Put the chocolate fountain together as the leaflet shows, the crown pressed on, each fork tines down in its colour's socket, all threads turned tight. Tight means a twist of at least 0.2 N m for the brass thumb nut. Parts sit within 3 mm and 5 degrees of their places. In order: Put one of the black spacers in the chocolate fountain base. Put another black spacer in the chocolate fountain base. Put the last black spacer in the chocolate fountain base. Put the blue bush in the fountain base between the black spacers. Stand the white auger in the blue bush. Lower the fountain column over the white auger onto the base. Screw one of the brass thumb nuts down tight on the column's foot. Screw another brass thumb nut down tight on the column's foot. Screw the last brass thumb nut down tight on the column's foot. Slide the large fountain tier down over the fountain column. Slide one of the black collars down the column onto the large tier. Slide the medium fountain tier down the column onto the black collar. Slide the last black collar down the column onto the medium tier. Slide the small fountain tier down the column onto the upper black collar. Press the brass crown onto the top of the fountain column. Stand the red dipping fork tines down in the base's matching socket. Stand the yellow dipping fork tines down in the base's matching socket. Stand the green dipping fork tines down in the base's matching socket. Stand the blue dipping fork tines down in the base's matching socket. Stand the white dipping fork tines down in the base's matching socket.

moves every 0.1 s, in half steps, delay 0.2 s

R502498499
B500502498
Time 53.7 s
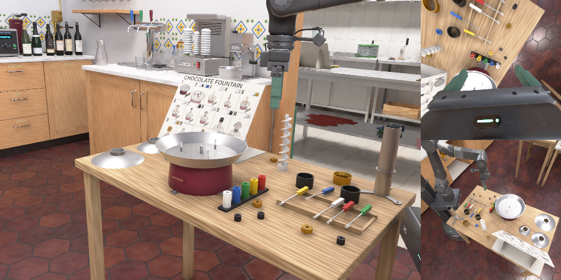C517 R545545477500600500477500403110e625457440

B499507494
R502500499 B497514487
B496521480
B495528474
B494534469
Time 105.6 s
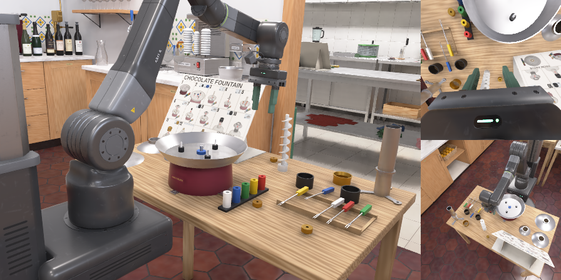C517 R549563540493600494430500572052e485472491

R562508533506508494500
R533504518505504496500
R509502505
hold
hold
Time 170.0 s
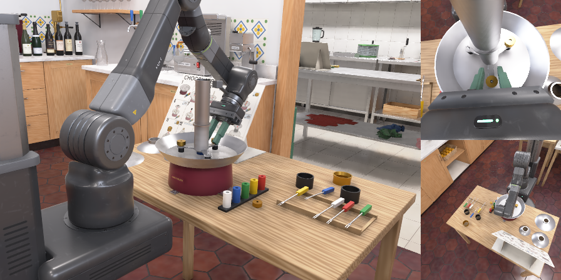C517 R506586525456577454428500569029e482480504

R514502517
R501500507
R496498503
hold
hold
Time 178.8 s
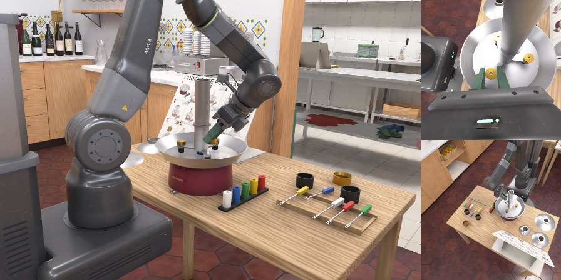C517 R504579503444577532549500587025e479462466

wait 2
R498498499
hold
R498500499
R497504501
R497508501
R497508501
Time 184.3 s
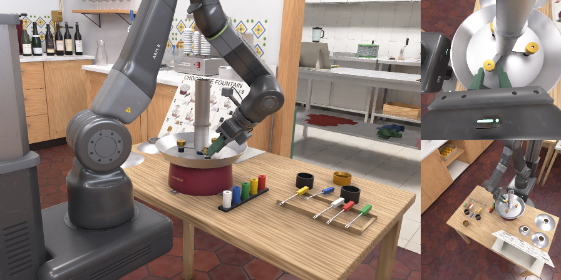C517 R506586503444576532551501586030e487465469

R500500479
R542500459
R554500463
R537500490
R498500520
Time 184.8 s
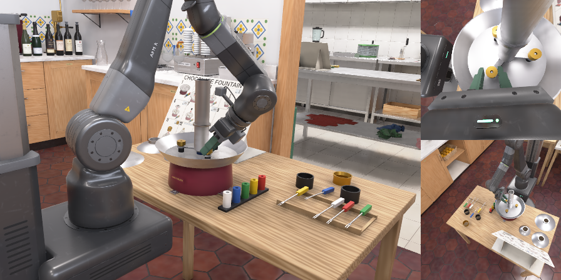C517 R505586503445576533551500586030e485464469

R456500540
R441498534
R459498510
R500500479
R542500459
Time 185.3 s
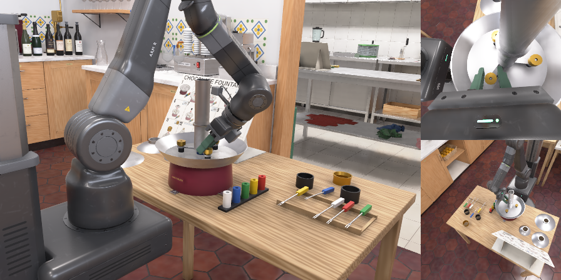C517 R500586507444577532551500586029e483464470

R554500463
R537498490
R498498521
R456500540
R441500534
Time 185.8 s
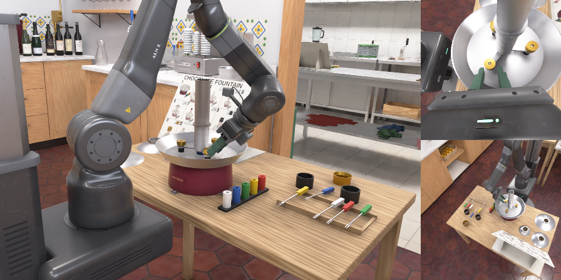C517 R508586502444576533551500586030e487465469

R459500510
R500500479
R542498459
R554500463
R537500490
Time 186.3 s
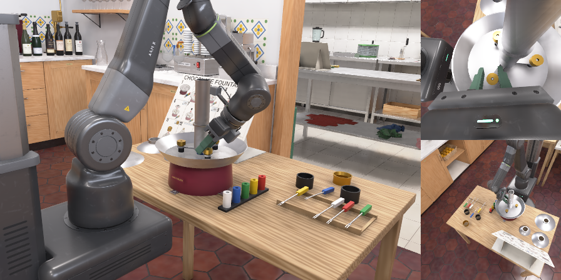C517 R502586505445577533551500586031e483464469

R500500521
R456500540
R441498534
R458498511
R497500480
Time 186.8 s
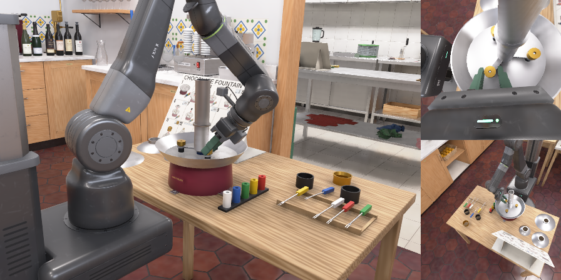C517 R502586505444576532550501586030e485465470

R542498459
R557500462
R542500486
R502498517
R456500540
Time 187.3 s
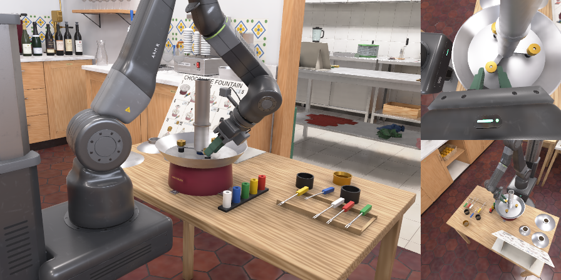C517 R507586502444576533551500586029e486465469

R435500536
R455504512
R486502488
R516498475
R526498478
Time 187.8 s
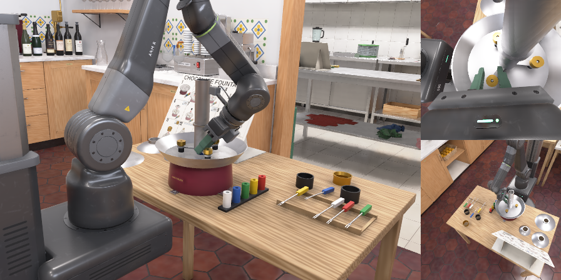C517 R499586506445577533551500586030e482464470

R520500488
R508500498
hold
hold
hold
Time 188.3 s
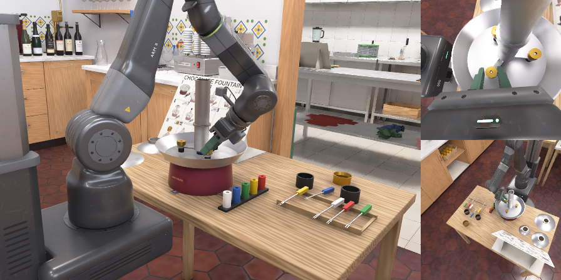C517 R504586504444576533551500586029e485464469

R497498501500500500471
R496498503500502500500
R497498501500514500500
R500498500501528498500
R500498500500536500500
R499498502500538500500
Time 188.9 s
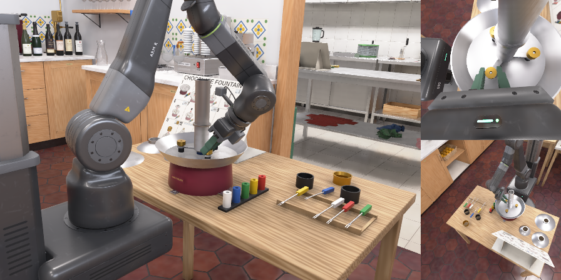C517 R504586504447576536556500583026e484464469

R500498500500538500500
R500498500500536500500
R500498500499536502500
R500498500499538502500
R500500500500538500500
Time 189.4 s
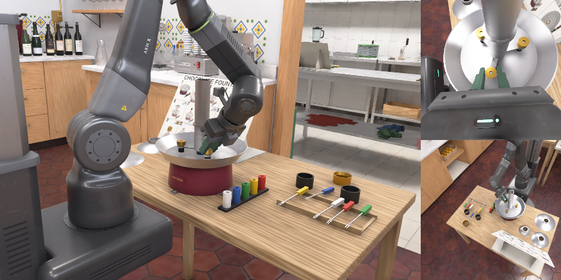C517 R504586505462576552580500560025e480461463

R500500500498538499500
R501500498497538501500
R501498498499536502500
R498498499500524500500
R498498499
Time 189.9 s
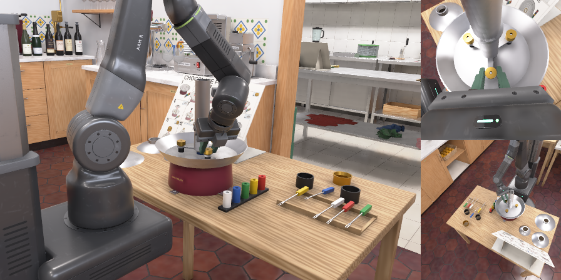C517 R504586505481577561595500530026e473458459

hold
hold
R498498499500512500500
R498498499500522500500
R500498500500526500500
R498498499502526501500
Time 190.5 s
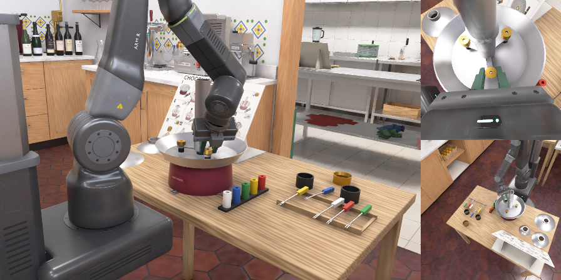C517 R504586505487577563598500520026e470457457

R498498499502526501500
R499498497499526502500
R498498499499518502500
hold
hold
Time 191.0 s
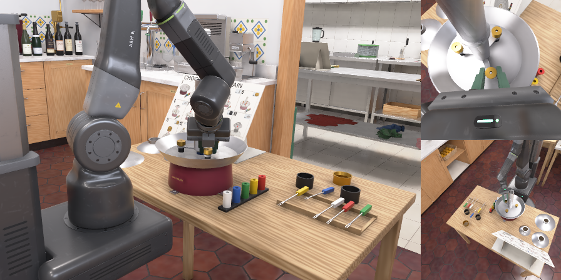C517 R505586505502577564600500497025e465456455

R498498499500504500511
hold
hold
hold
R498496499500500500534
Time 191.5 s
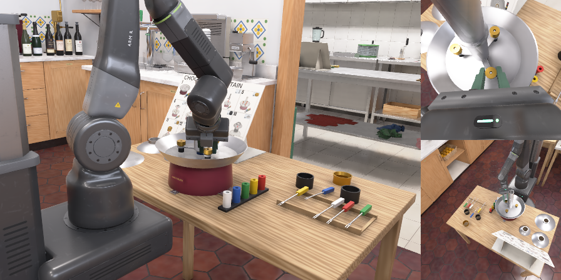C517 R505586505504577564600500494033e464456455

R493472501
R481448501500496500500
R446450503500486500500
R414464508497478501500
R401476519497472501500
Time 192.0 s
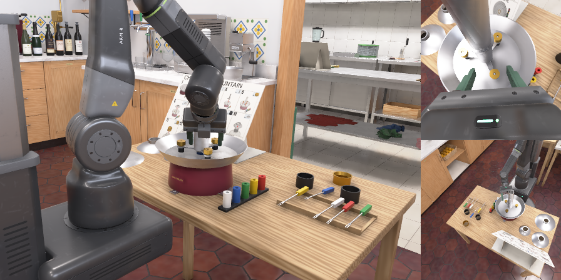C517 R501579505502577564600500497070e455454451

R401486528498470499500
R407498543500468500500
R412504557500466500500
R418508565499466502500
R418510567499466502500
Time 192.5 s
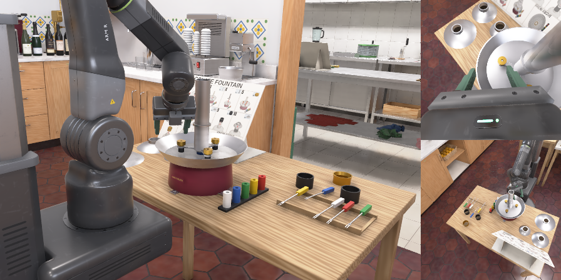C517 R476575513486578561597499523070e441454441

R420514568502466501500
R422518569502466501500
R425522568500468500500
R428526570499468502500
R432532572501466503500
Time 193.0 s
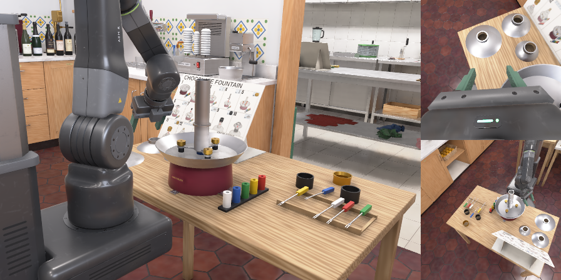C517 R454578531468578553585500552070e447454452

R434538571502466501500
R440544570502468501500
R444548570500468500500
R447552569500468500500
R448552567502470501500
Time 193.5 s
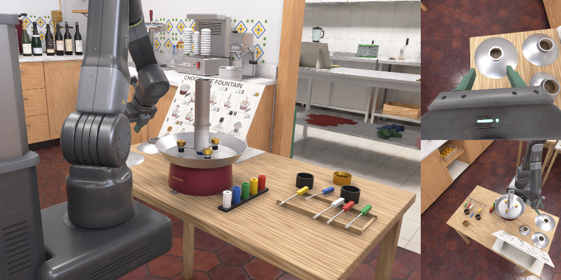C517 R436588550453578541565500576070e449459479

R458544557502476501500
R468532542502482501500
R484516521502490501500
R495504504500496500500
hold
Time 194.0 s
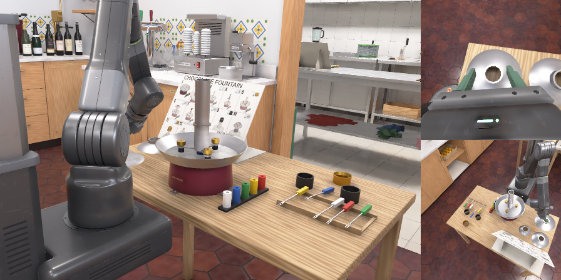C517 R424600565445578529546500589070e447471503

hold
R501500498
hold
R504500497
hold
R504500497
hold
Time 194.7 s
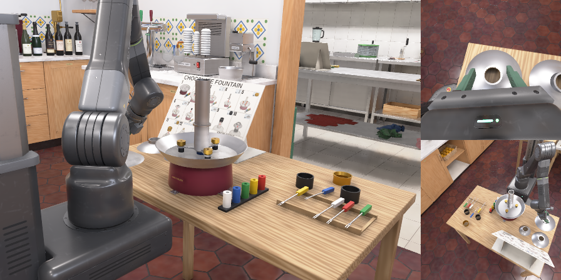C517 R424600565444578529545500589070e446472505

hold
hold
R500518500
R499538502
R499540502
R500532500
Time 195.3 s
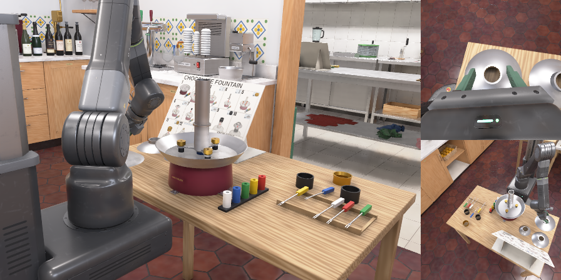C517 R424602565444578529546500589070e447473506

R501516498
R501504498
hold
R499498497502500501460
R499498497501500503460
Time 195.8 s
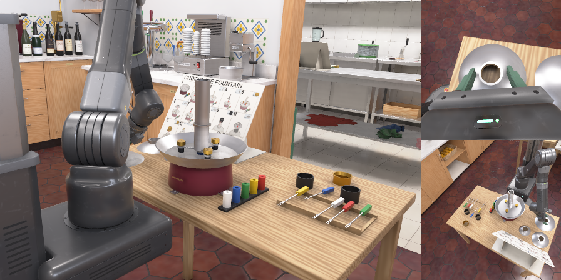C517 R424609566444578528546500589070e447477512

R501498498500500500460
R501498498500500500460
R501494498500500500490
R504466497500500500490
R508436493500500500490
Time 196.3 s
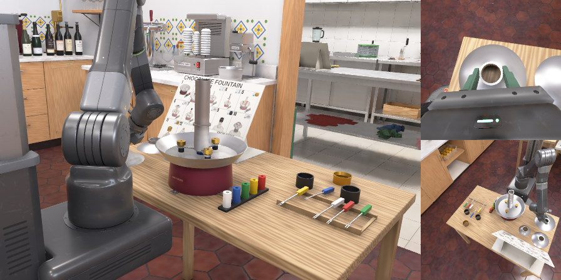C517 R424609566444578529545500589052e448477512

R526414482502502501500
R541408474503502504500
R550406470502502505500
R554408472502502505500
R555410470
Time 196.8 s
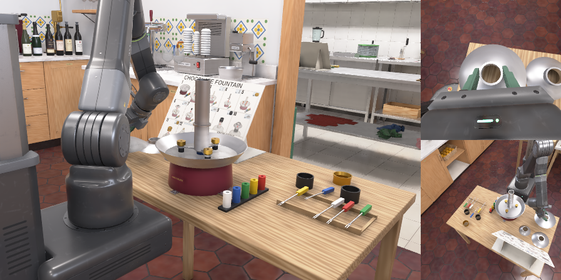C517 R429593563443577530546500589052e449467498

R554412468502500501500
R554412468
R555412466500498500500
R557412465497496496500
R557414465497494494500
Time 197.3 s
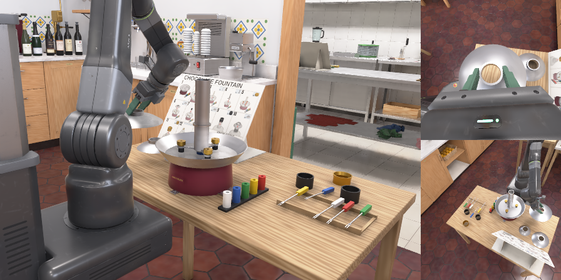C517 R444568555442575531547500588052e452458475

R557414465496492491500
R558416463494490490500
R559416462495488488500
R560418460496488486500
R560420460496488486500
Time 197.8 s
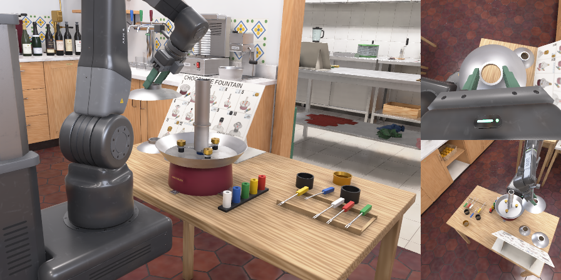C517 R460545545445580525542500591052e450455459

R564424457495488488500
R573440453497490496500
R580458448501490503500
R585480444503492511500
R581500442505494516500
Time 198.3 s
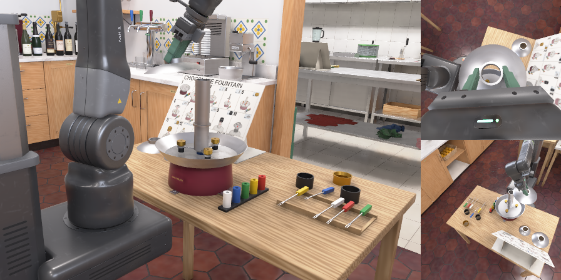C517 R477525533451586517533500595052e449454452

R569522451505496516500
R552538462504496514500
R529550479
R508552493
R498534499500500500500
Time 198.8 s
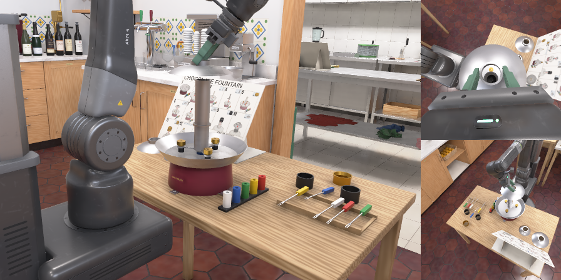C517 R497527520441578517528500596052e458455458

hold
R500498500500500500500
hold
R498500499
R498504499
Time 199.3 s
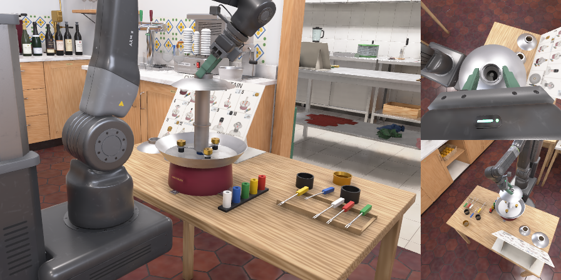C517 R498534519440578517527500596052e461456460

R496506498
R498504499
hold
R500500500
R499500502
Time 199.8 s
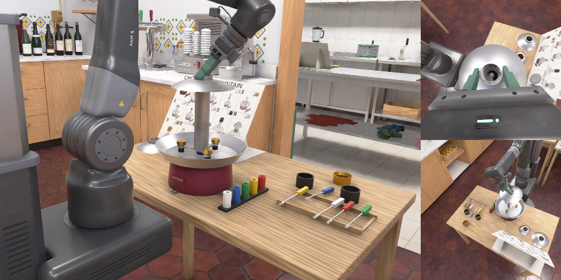C517 R498535519439578517527500596052e461456460

R497502501
R496502500
R497500496
hold
R501498498
R501500498
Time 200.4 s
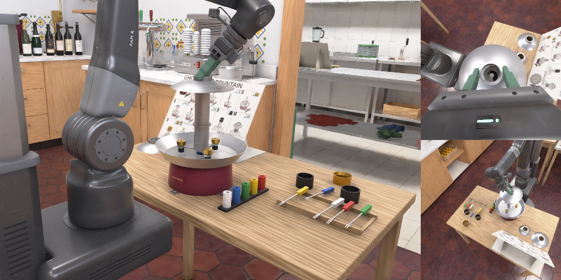C517 R498536519440578517527500596052e461456460

R500504500
R498508499
hold
hold
hold
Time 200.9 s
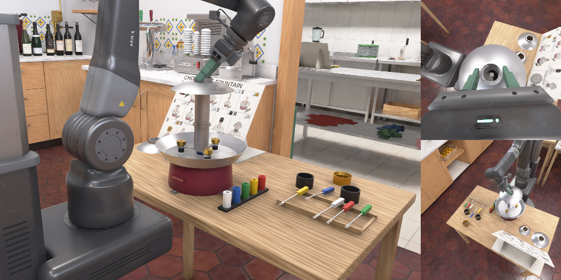C517 R498537519439578517527500596052e461456461

hold
hold
R497498501
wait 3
R498524499
R498550499
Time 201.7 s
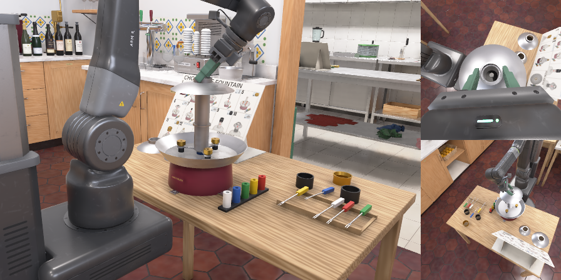C517 R498537519440578517527500596052e461456461

R498562499
R498564499
R498566499
R498566499
R498562499
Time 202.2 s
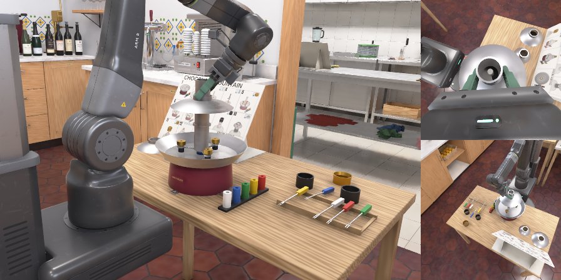C517 R498552519439578517527500596052e465457464

R498554499
R498540499
R498524499
R498510499
hold
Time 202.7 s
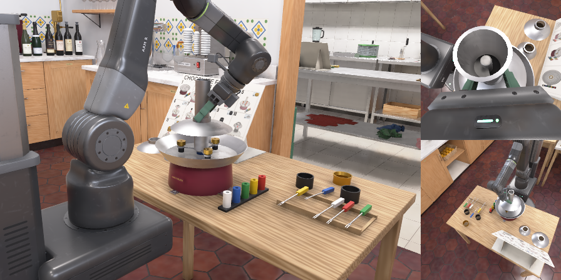C517 R498566519439578517527500596052e472460471

hold
R496500498500500500514
hold
hold
hold
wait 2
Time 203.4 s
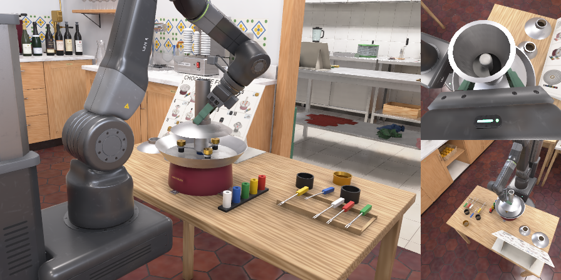C517 R498567519440578517527500596066e473461471

R511486497
R527462492
R552454487500502500503
R576464486
R593488488500504500500
R598514491501506503500
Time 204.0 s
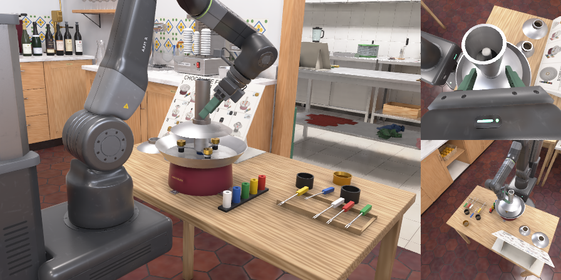C517 R504561518440578518528500596066e473461470

R597536493501506503500
R593548496
R587554499500502500500
R584558500502502501500
R584562500502502501500
